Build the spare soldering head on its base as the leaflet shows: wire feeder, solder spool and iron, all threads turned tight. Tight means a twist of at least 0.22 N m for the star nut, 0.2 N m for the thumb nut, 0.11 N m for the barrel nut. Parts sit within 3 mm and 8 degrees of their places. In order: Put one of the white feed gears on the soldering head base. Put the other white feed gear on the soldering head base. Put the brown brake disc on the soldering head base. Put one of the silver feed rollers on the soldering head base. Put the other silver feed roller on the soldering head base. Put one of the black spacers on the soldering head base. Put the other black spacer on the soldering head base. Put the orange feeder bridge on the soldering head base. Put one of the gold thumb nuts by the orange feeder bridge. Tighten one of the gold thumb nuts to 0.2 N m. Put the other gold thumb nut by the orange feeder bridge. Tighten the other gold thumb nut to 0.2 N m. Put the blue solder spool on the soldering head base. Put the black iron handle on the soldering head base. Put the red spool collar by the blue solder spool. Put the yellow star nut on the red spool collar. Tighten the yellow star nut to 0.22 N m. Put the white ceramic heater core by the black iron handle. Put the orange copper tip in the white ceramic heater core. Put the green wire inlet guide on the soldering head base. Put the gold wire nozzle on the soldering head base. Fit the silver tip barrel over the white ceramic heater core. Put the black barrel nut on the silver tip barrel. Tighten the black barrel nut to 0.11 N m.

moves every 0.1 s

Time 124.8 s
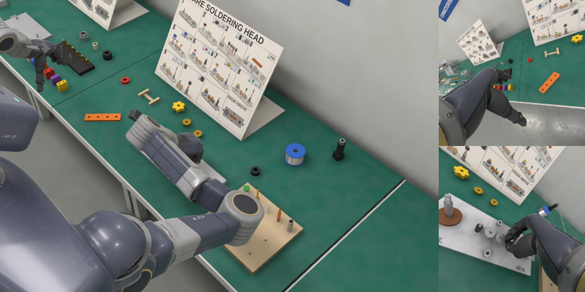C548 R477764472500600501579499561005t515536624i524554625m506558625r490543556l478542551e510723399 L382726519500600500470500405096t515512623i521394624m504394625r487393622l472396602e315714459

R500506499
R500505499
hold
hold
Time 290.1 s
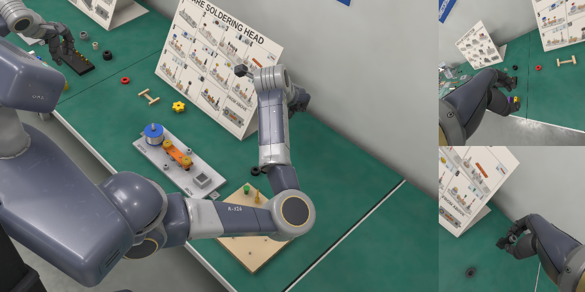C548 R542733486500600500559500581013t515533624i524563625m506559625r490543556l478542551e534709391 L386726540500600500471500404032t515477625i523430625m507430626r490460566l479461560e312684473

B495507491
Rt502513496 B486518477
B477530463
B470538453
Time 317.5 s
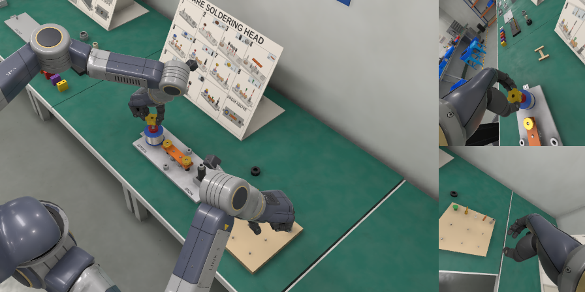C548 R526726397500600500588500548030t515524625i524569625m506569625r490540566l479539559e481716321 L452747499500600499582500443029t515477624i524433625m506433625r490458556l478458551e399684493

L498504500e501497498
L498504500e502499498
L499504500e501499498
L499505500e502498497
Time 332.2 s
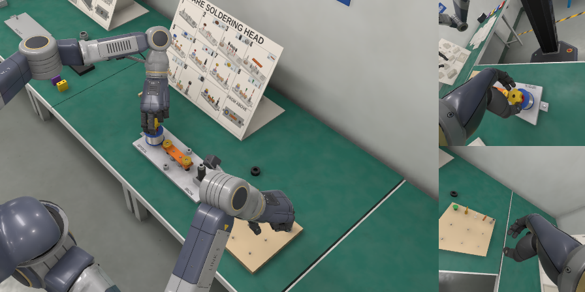C548 R526726397500600500588500548030t515524625i524569625m506569625r490540566l479539559e481716321 L452752497500600499508501600044t516484624i524425625m506425625r490459558l478459552e386698503

Lt499500500l500501504
Lr500500503l500500503
Lr500500502l500500502
L498500500501500500500r500500502e501510498
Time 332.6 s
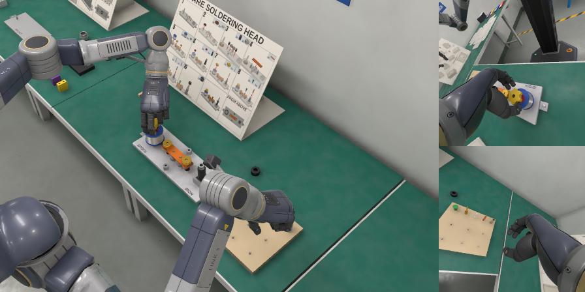C548 R526726397500600500588500548030t515524625i524569625m506569625r490540566l479539559e481716321 L452752498500600500508500600046t515484624i524423625m506423625r490459563l478460557e386698503

Lr500500502e502513498
Lr500500502l500500501e503513497
L499499499e504513496
Le503507497
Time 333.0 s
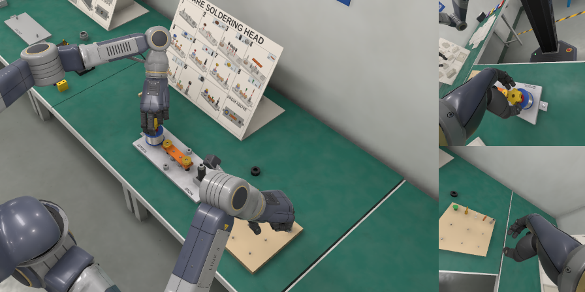C548 R526726397500600500588500548030t515524625i524569625m506569625r490540566l479539559e481716321 L452752498500600500508500600046t515484624i524423625m506423625r490460566l478460558e386704502

L498500500500498500500l501501501
L498499500500481500500
L499500500500459500500e459512518
L499500501500448500500e449518517
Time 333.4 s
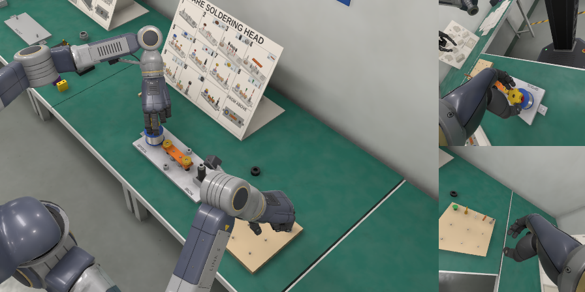C548 R526726397499600500587500548030t515524625i524569625m506569625r490540566l479539559e481716321 L453752498500600501477499597046t515484624i524423625m506423625r490460566l479461559e377707506

L498499501500446500500
L499498500500447499500
L500499500500449499500e460506505
L500499500500453499500
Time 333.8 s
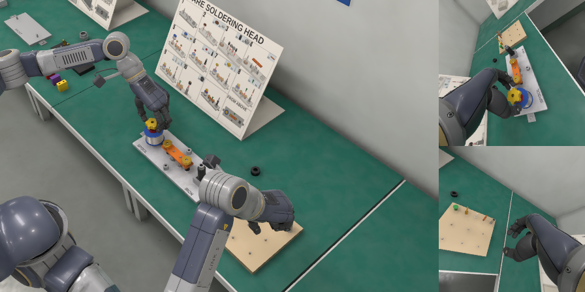C548 R526726397500600500588500548030t515524625i524569625m506569625r490540566l479539559e481716321 L452752498499600501414498551046t515484624i524423625m506423625r490460566l479461559e356713509

L500499500500457499500e479491504
L499500500500459499500e488482505
L499499500499460500500
L499499499499460500500
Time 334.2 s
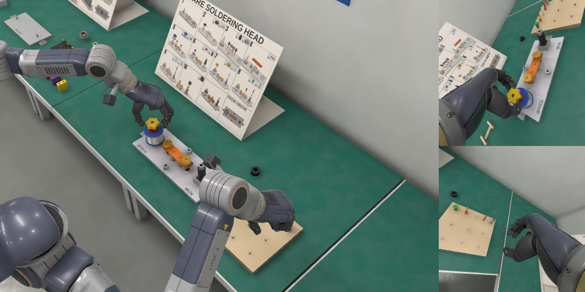C548 R526726397500600500588500548030t515524625i524569625m506569625r490540566l479539559e481716321 L452752498499600500401499489046t515484624i524423625m506423625r490460566l479461559e350707511

L499500499500459500500
L499500500500455500500
L499499501500451500500e536497496
L499499501500448500500
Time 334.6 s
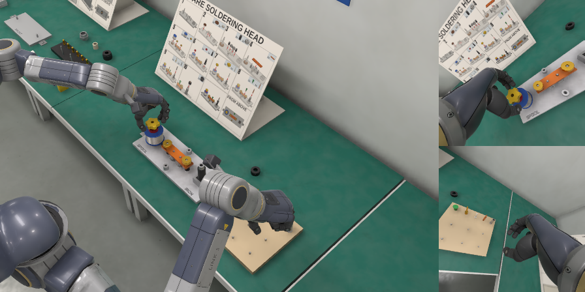C548 R526726397500600500588500548030t515524625i524569625m506569625r490540566l479539559e481716321 L452752498500600499430499429046t515484624i524423625m506423625r490460566l479461559e361706511

L498500501501446501500e551499487
L498501500500445501500
L498500499500445501500e550491480
L497501498500445502500e546473480
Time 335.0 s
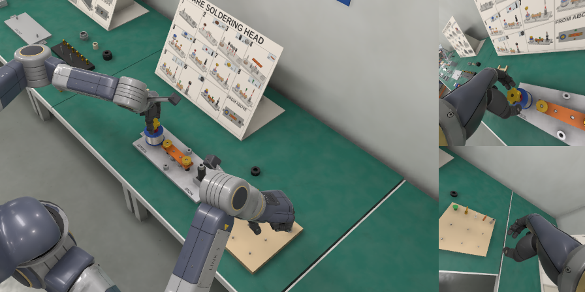C548 R526726397500600500588500548030t515524625i524569625m506569625r490540566l479539559e481716321 L452752499501600499506499400046t515484624i524423625m506423625r490460566l479461559e382705504

L497499499500445502500e540468479
L497499499500446501500e535468478
Re501500502 L497498500500450500500e530470477
L498497500500469500500e517481485
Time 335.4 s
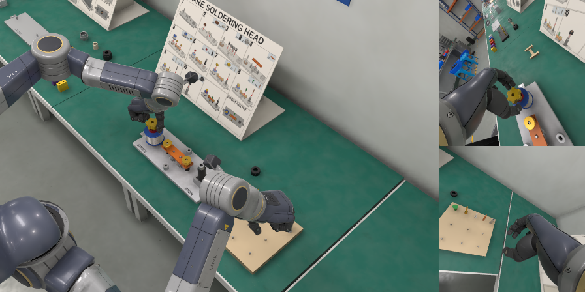C548 R526726397500600500588500548030t515524625i524569625m506569625r490540566l479539559e481716321 L452752498500600500577500436046t515484624i524423625m506423625r490460566l479461559e398691495

L499498500500489500500
hold
hold
hold
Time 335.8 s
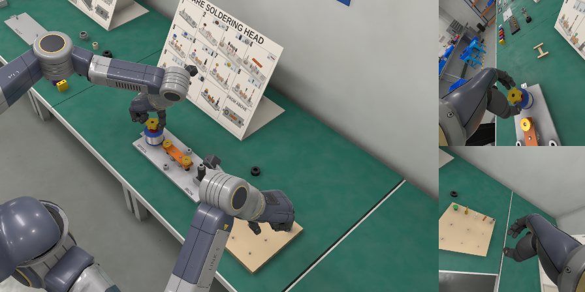C548 R526726397500600500587500548030t515524625i524569625m506569625r490540566l479539559e481716321 L452752498500600500583500444046t515484624i524423625m506423625r490460566l479461559e399690493

hold
Lt500495500i500504500m500505500
hold
Lt500495500i500504500m500505500
Lt500496500i500504500m500505500
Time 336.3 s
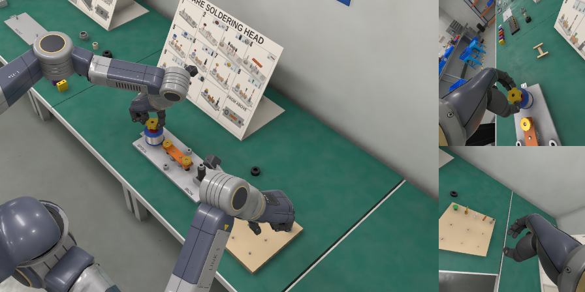C548 R526726397500600500588500548030t515524625i524569625m506569625r490540566l479539559e481716321 L452752498500600500582500443036t515479624i524427625m506428625r490460566l479461559e399690493

Lt500496500i500504500m501505500
Lt500496500i500504500m501505500
Lt500500499i500499500m500501499
Lt500494499i500502500m500503499r500500499l500500499
Lt501487497i499505499m499506497r500500497l500500497
Lt501483496i499508498m500509497
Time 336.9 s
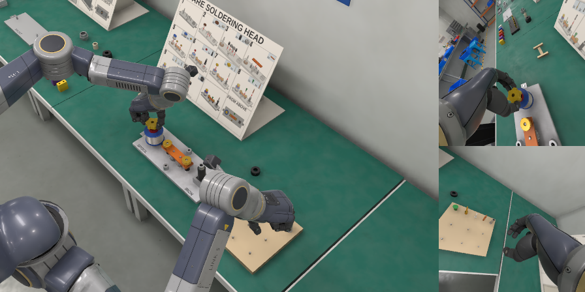C548 R526726397500600500587500548030t515524625i524569625m506569625r490540566l479539559e481716321 L452752498500600500582500443030t515476624i524430625m506431625r490460564l479461558e399690493

Lt501487497i499506498m500508497r500500497
Lt500490498i500505499m500507498r500500497l501499498e500497499
Ll501499498
Lr500500497l501499498e501494498
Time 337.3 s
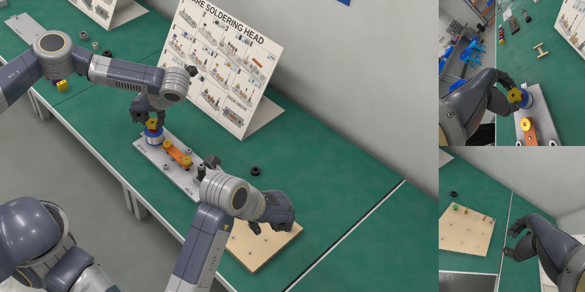C548 R526726397500600500588500548030t515524625i524569625m506569625r490540566l479539559e481716321 L452752498500600500582500443030t516476624i524430625m506431625r490460561l479460555e399689493

Lr500500497l500500498
Le503494497
Lt500489498r500499497l500500498
Le501495498
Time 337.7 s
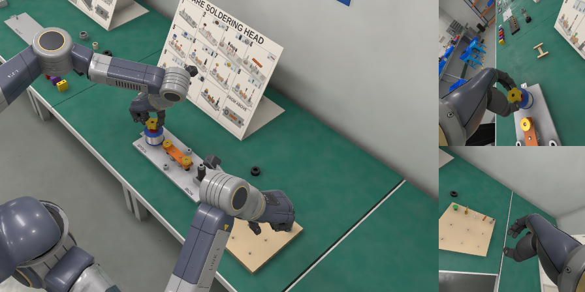C548 R526726397500600500588500548030t515524625i524569625m506569625r490540566l479539559e481716321 L452752498500600500583500444030t515476624i524430625m506431625r490459558l479460553e400686493

hold
Lr499499499l500499499e502494497
L499499500500512500500e498485499
L499499500500535500500e487479507
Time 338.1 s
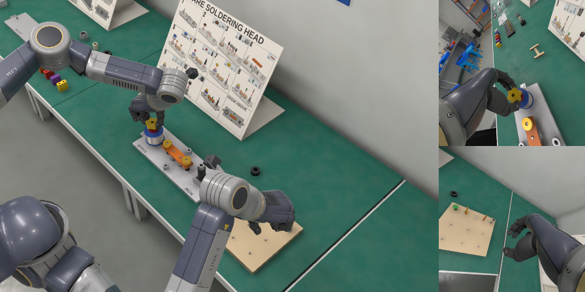C548 R526726397500600500587500548030t515524625i524569625m506569625r490540566l479539559e481716321 L452752499500600500573500432030t515476624i524430625m506431625r490458557l478459552e399682492

L499499501500550499500t500488497i499506499m500508498r500499499l500499499
L499500501499554500500t500487497i499507499
L500500500500554500500t501485496m500509497r500499499
L500499500500554500500t501484496i499507498e462485518
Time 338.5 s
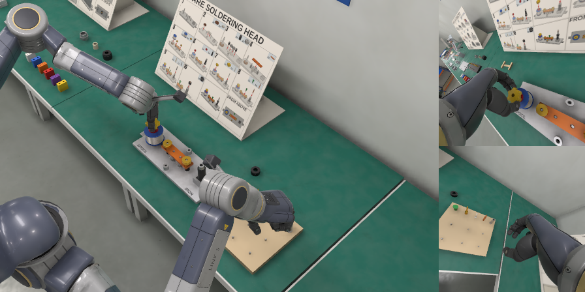C548 R526726397500600500587500548030t515524625i524569625m506569625r490540566l479539559e481716321 L452752499500600500498500400029t515476624i524431625m506431625r490457556l478458551e386674500

L500499499499554500500
L500500499499554499500e454494517
L500499498500551499500
L500499498500547499500e462500510
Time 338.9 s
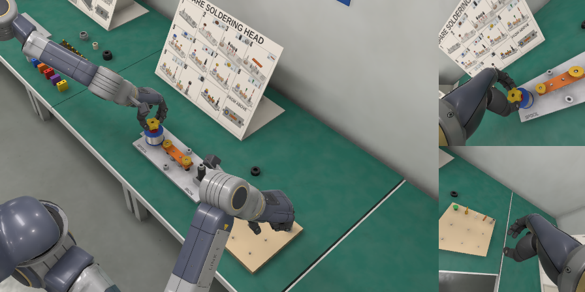C548 R526726397500600500587500548030t515524625i524569625m506569625r490540566l479539559e481716321 L452752499499600500427499432029t515475624i524431625m506431625r490457556l478458551e367671507

L500500498499544500500
L500500498499538500500
L499499498499533499500
L499499498499531499500
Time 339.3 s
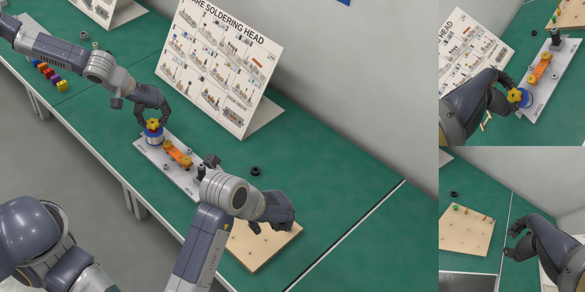C548 R526726397500600500588500548030t515524625i524569625m506569625r490540566l479539559e481716321 L452752499499600500402499482029t515475624i524431625m506431625r490457556l478458551e355674510

L500499498500532500500
L499499498500533500500
L499499498500534499500
L499499498500537499500
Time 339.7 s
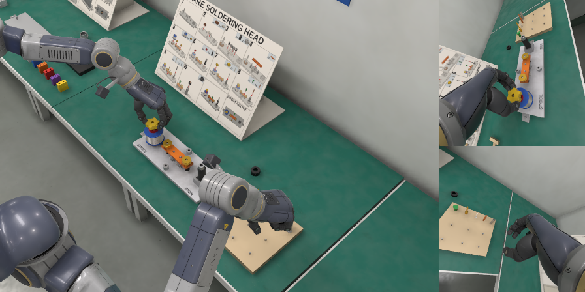C548 R526726397500600500587500548030t515524625i524569625m506569625r490540566l479539559e481716321 L452752498500600500405499532029t515475624i524431625m506431625r490457556l478458551e351690512

L499499498500542500500e520531498
L499499498500546500500
L499500498500550500500e546510492
L498500498500554500500
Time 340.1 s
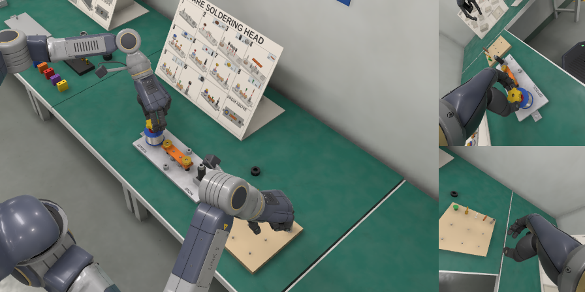C548 R526726397500600500587500548030t515524625i524569625m506569625r490540566l479539559e480716321 L452752498500600500451500587029t515476624i524431625m506431625r490457556l478458551e364699511

L498499498501555500500
L498499498501551500500e556493476
L498499498500531501500
L498499498501511501500
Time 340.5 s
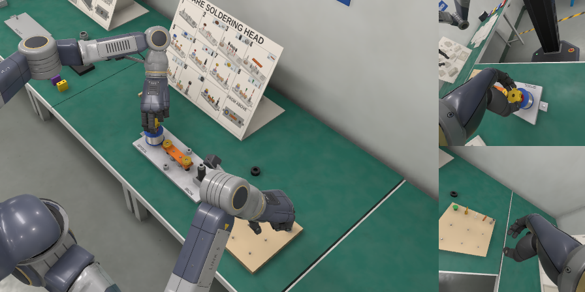C548 R526726397500600500587500548030t515524625i524569625m506569625r490540566l479539559e480716321 L452752498500600499507501600029t516477624i523432625m506432625r490457556l478458551e385698503

hold
hold
L498499499500500500500
hold
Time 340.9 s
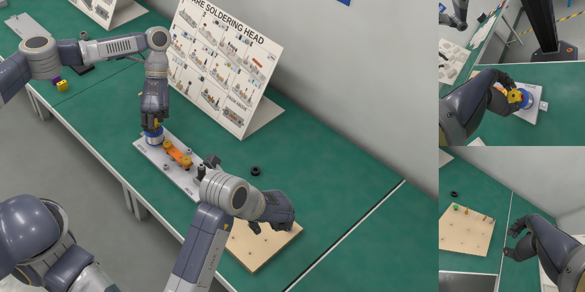C548 R526726397500600500587500548030t515524625i524569625m506569625r490540566l479539559e480716321 L452752498501600499508501600029t516477624i523432625m506433625r490457556l478458551e385698503

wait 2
Lt500485497i500504499m499506498
Lt500494499i500502500m500502499
Lt500501500i500499500m500499500
Lt500502500i500498500m501498500
Lt500502500i500496500m500496500
Lt500503500i500495500m500495500
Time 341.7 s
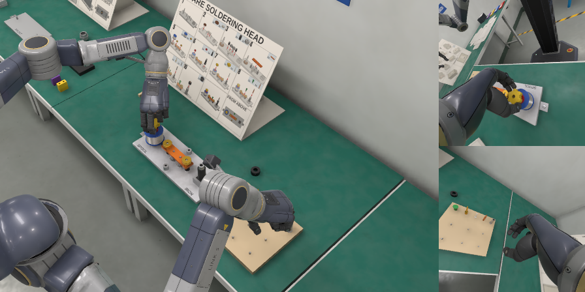C548 R526726397500600500588500548030t515524625i524569625m506569625r490540566l479539559e480716321 L452752497501600499508501600035t516481624i524430625m507431625r490457556l478458551e385698503

L499500501t500504500i500494500m500492500r500500503l500501503
Lt499504499r500501504
Lt499502500i500497501r500502507l501502506
Ll500501503
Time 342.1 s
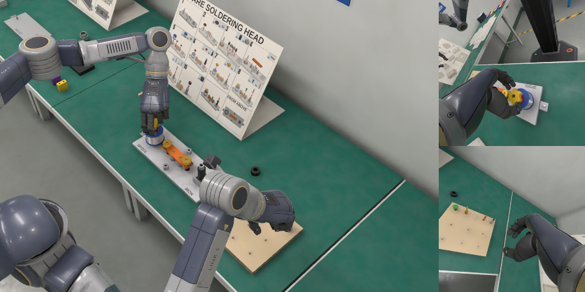C548 R526726397500600500588500548030t515524625i524569625m506569625r490540566l479539559e480716321 L452752497501600500508500600046t515484624i524424625m507423625r490458560l478459554e386698503

Lt500499500r500500504l500500503
Lt500499500i500499500r500500502l500500502
L498499500501498500500r500500502
L499499500501481501500
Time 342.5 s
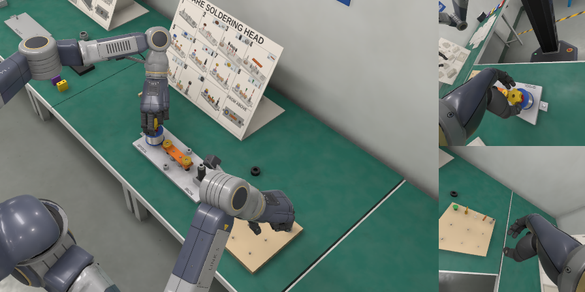C548 R526726397500600500588500548030t515524625i524569625m506569625r490540566l479539559e480716321 L452752498500600500507500600046t515484624i524423626m507423625r490459564l478460558e385698503

L499500500500459500500r500500502l501500501e458508519
L498500501500448499500r500501501
L498499501500446499500e446502516
L500498500500448499500l500501501
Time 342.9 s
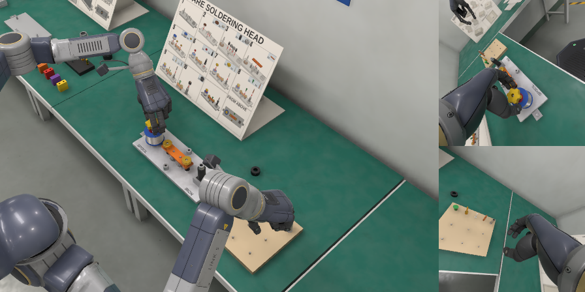C548 R526726397500600500587500548030t515524625i524569625m506569625r490540566l479539559e480716321 L452752498499600501440498580046t515484624i524422626m507423625r490460566l479460559e364700511

L500498499499451499500e463482507
L500499499499455499500
L499500500500461499500e486467501
L499500500500466500500
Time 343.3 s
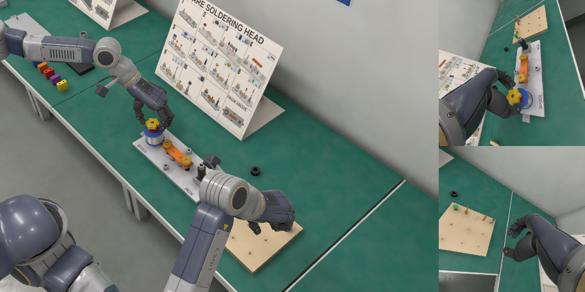C548 R526726397500600500588500548030t515524625i524569625m506569625r490540566l479539559e480716321 L453752498499600500403499524046t515484624i524422626m507423625r490460566l479461559e352689512

L499499500500468500500
L499499500500468499500
L499500499500469500500e511482496
L499499499500469500500
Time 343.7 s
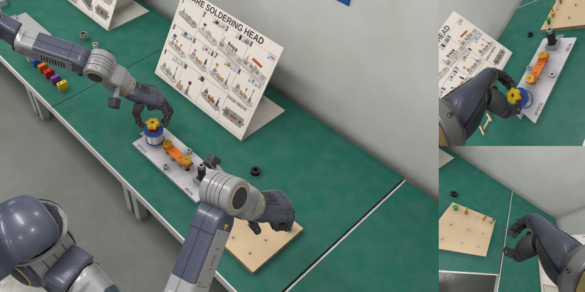C548 R526726397500600500588500548030t515524625i524569625m506569625r490540566l479539559e480716321 L452752498499600500403499476046t515484624i524422626m507423625r490460566l478461559e354676511

L499499501500464500500
L499499501500459499500
L499499500500456499500e535500493
L499500500500451500500
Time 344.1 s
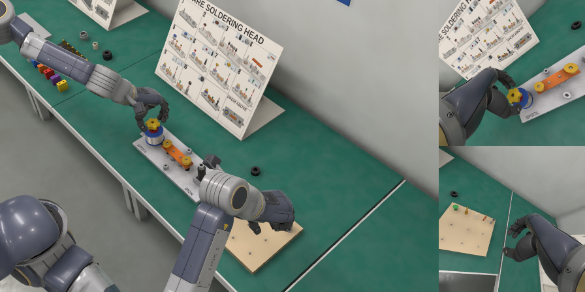C548 R526726397500600500588500548030t515524625i524569625m506569625r490540566l479539559e480716321 L452752498500600499433499425046t515484624i524422626m507423625r490460566l479461559e365675509

L499500501500447501500e549505485
L498500500500445501500
L497500499500445501500e545512480
L497501498500445501500
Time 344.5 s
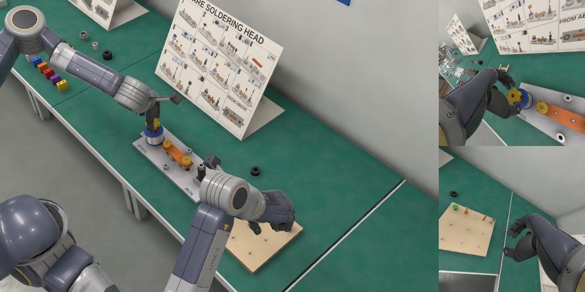C548 R526726397500600500588500548030t515524625i524569625m506569625r490540566l479539559e480716321 L452752499501600500510500400046t515484624i524422626m507423625r490460566l479461559e385678502

L497500499500445501500e537517478
L496501498499445501500e533504475
L497500498499453501500e526495476
L499498499500474500500
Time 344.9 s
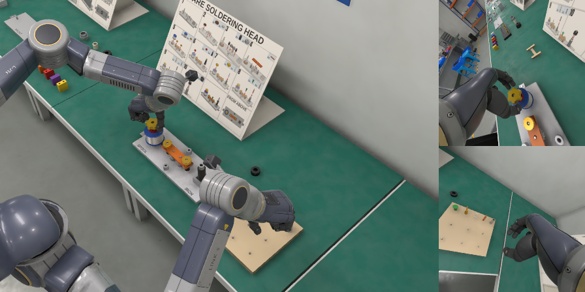C548 R526726397500600500588500548030t515524625i524569625m506569625r490540566l479539559e480716321 L452752498500600500578500438046t515484624i524422626m507423625r490460566l479461559e399681492

hold
hold
hold
hold
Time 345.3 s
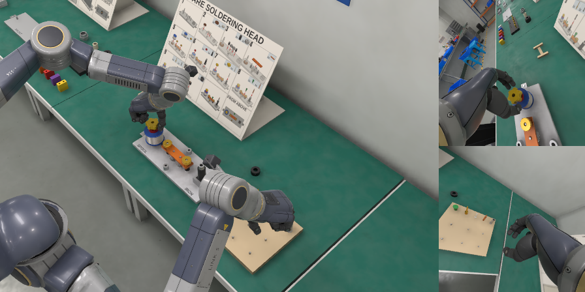C548 R526726397500600500587500548030t515524625i524569625m506569625r490540566l479539559e480716321 L452752498500600500582500443046t515484624i524422626m507423625r490460566l479461559e400681491

Lt500498500i500502500m500501500
Lt500495500i500505500m500505500
Li500505500
Lt500496500i500506500m500505500
Lt500496500i500506500m500505500
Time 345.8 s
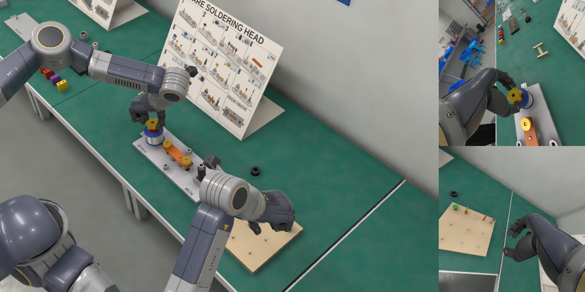C548 R526726397500600500588500548030t515524625i524569625m506569625r490540566l479539559e480716321 L452752498500600500582500443036t515479624i524428626m507428625r490460566l479461559e400681491

Li500506500m500505500
Lt500496500i500501500m500505500
Lt500498500i500502500m500501500
Lt500491498i499505498m500503498r500499499l500500499
Lt501485497i499509498m499506498r500500497l501500497
Lt501483495i499510497m499507497
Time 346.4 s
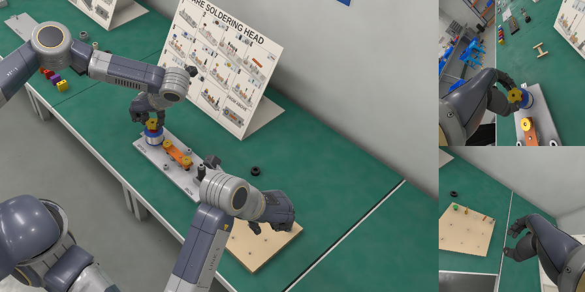C548 R526726397500600500587500548030t515524625i524569625m506569625r490540566l479539559e480716321 L452752498500600500582500443030t516476624i524431625m506431625r490460564l479461558e400681491

Lt501483496i499511498m500508498r500500497
L499499500500499500500r500500497l501499497
Lm500508498
Lr500500497
Lr500500497l500500498
